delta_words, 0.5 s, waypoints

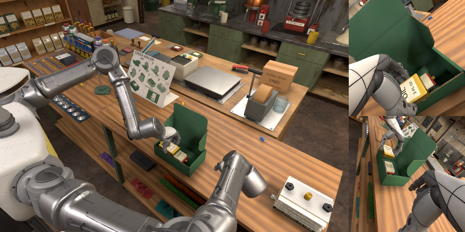R 193 764 476, -2 100 9, -19 -9 98, 74, tips 9 -10 133, 16 112 134, 6 47 80, -11 43 71. L -14 809 698, -1 100 0, -64 -1 -77, 51, tips 13 -16 134, 25 -83 136, 7 -83 136, -11 -83 132. Base. Camera 935, 0 65 76, 100 0 0

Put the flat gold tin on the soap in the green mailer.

R away 1 close 1t500500500i500500500m500500500r500500500 L right 47 down 55 away 23 ccw 1 close 15t499482497i499510499m500506499r500502500 B500500500
